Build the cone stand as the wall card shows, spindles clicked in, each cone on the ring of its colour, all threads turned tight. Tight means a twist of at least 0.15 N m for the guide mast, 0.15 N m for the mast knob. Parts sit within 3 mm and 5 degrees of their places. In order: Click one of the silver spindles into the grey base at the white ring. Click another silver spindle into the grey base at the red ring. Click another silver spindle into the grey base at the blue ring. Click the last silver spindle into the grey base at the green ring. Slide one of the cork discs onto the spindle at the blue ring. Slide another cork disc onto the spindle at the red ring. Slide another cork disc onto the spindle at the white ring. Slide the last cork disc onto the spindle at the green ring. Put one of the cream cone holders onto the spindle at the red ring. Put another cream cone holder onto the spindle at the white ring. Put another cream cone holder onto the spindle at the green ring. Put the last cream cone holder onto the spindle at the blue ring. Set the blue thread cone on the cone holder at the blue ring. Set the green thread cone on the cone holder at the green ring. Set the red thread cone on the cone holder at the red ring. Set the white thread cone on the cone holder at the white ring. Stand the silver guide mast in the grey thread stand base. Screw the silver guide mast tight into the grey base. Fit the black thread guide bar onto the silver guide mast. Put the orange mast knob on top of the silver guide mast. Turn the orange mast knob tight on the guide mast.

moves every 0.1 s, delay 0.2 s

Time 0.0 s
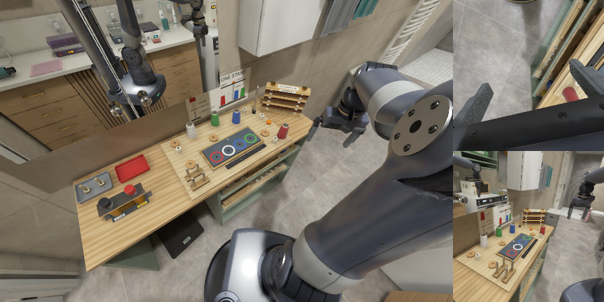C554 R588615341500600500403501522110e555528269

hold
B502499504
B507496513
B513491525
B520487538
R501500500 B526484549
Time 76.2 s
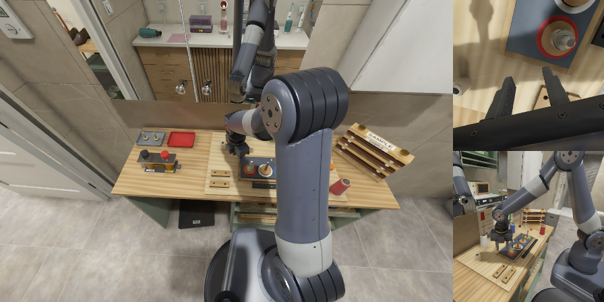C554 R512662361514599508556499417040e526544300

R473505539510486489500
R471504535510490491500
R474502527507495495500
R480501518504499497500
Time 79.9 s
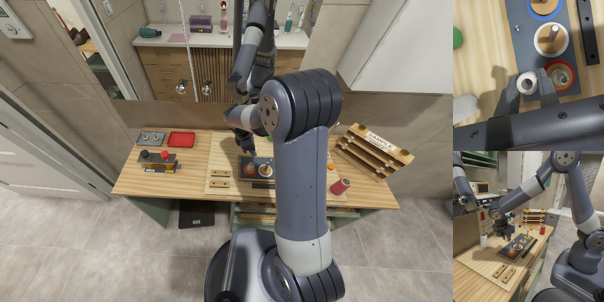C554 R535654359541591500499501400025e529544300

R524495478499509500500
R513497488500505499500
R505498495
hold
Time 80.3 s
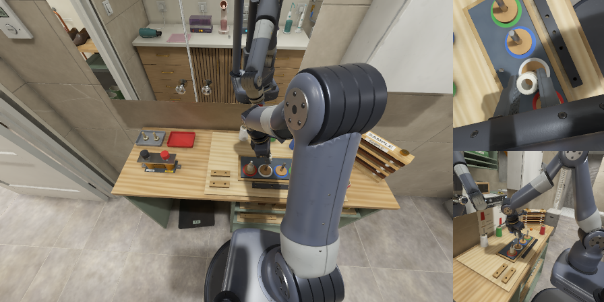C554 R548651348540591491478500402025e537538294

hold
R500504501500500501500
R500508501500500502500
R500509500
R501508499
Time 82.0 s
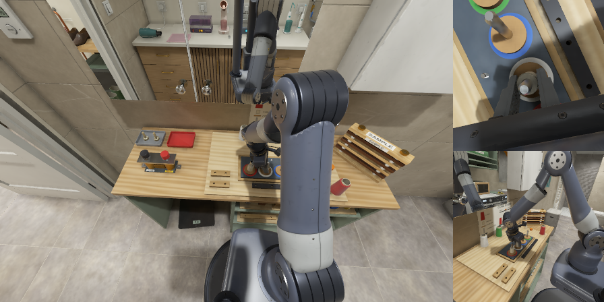C554 R548669348539592491478500402025e535546305

R501500499500500500500
hold
hold
hold
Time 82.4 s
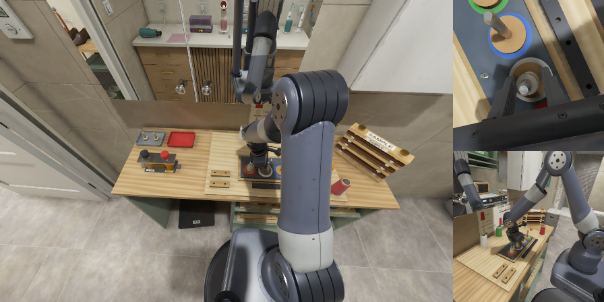C554 R548670348538592491478500402036e535546305

R501484499
R504468498500500500504
R516459495
R528459493
R539467492501500503500
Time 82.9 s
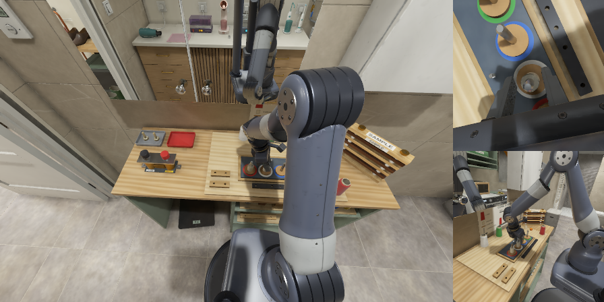C554 R550661347538592491478500402040e537543301

R546475494501502505500
R550482500502507506500
R549488508503513508500
R545494516503517508500
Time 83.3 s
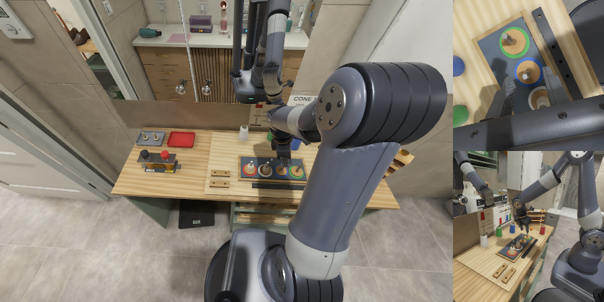C554 R570647345532594491473500404040e548535288

R538502524503519508500
R529515529505521508500
R522526532506523508500
R522528537506524507500
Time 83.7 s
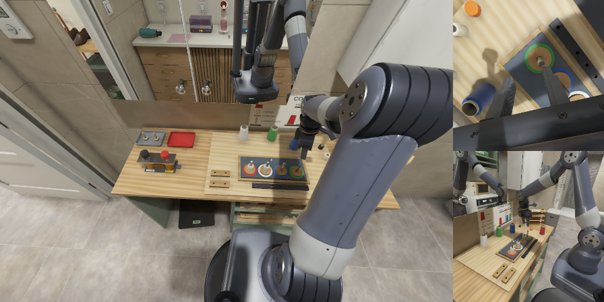C554 R587648355516598490447500415040e559540296

R526523540507525506500
R529518542507525505500
R531516543507524504500
R531514542505522503500
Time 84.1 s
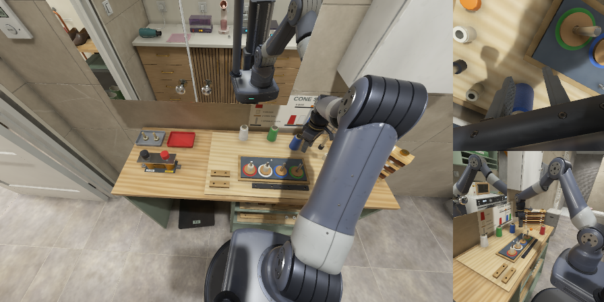C554 R596658370504600494422500437040e567550306

R531512541503520501500
R527510535502515500500
R521507527501509500500
R512503514501505499500
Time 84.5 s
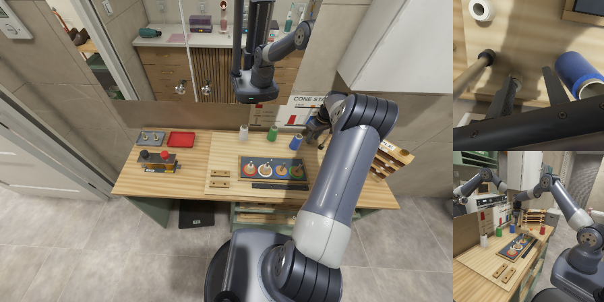C554 R611664390499600500406499466040e579571320

R504501504
hold
R500499499500499500500
hold
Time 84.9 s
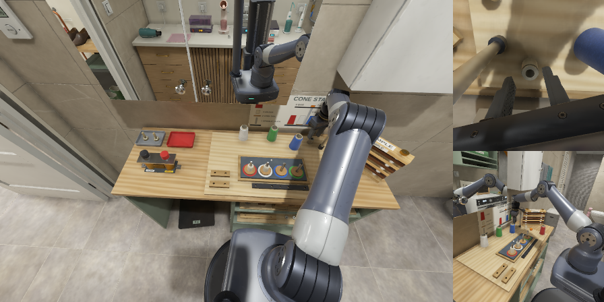C554 R614665394500600500404500471040e580576322

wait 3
R499499500
R498499500
hold
hold
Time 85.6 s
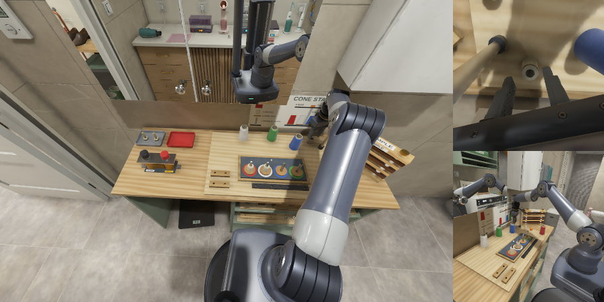C554 R614665394500600500405500470040e580576322

hold
R500509499
R499519498500501500500
R499521498
R500516499
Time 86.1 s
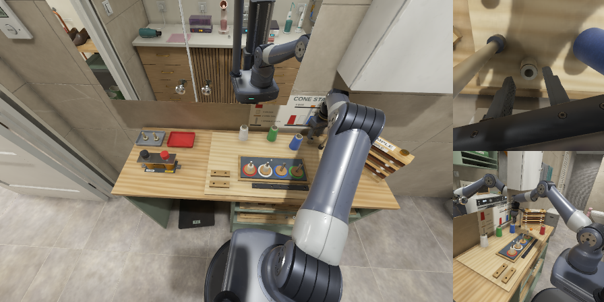C554 R613668394500600500405500470040e581578323

R500511499
R500505499
R500501499
hold
